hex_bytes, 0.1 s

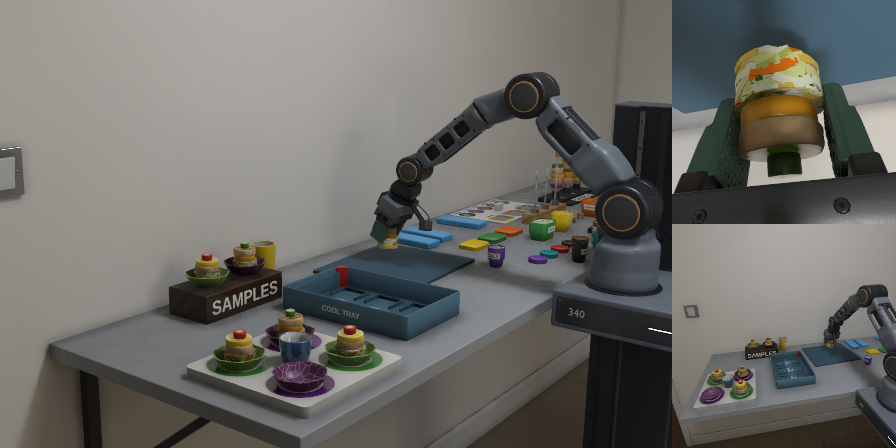R 124 531 2151, -35 90 27, -62 0 -79, 49. Base. Camera 609, 0 23 97, 100 -1 0

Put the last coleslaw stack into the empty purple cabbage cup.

8839057828008008007EB800800800
